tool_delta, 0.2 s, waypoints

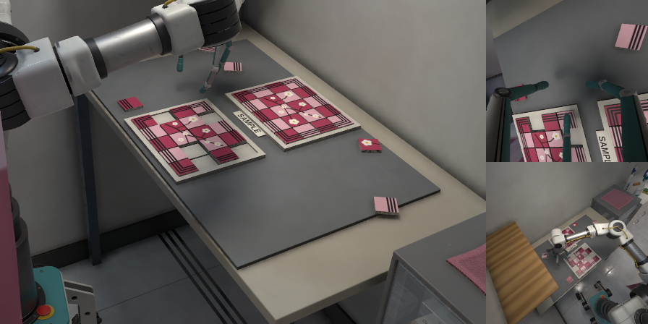R -63 857 1561, -29 95 7, 92 30 -25, 88, tips 0 -50 199, 44 25 199, -43 25 199. Base. Camera 922, 3 58 81, 100 -6 0

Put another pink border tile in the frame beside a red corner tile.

R558510496503515542501t500500500i501500500m500500500 B500500500
